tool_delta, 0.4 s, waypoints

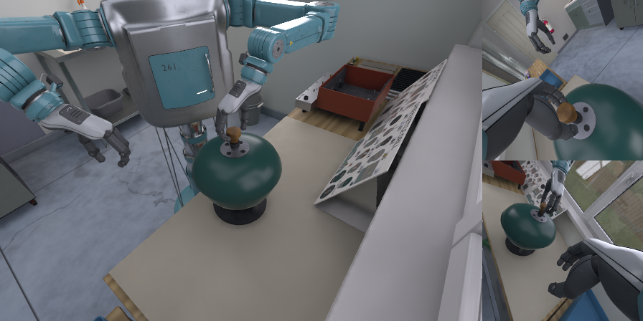R -308 350 396, 0 100 1, 99 0 -17, 39, tips 15 20 125, 24 73 125, 6 74 125. L -37 388 531, 1 100 0, 74 -1 67, 47, tips 16 -16 124, 24 -78 126, 6 -78 125. Base. Camera 1492, -4 68 73, 100 5 0

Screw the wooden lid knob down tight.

R500500500500500500499t500501500i500500500m500500500 L502498500500501408494t500496500i500504500m500504500 B500500500
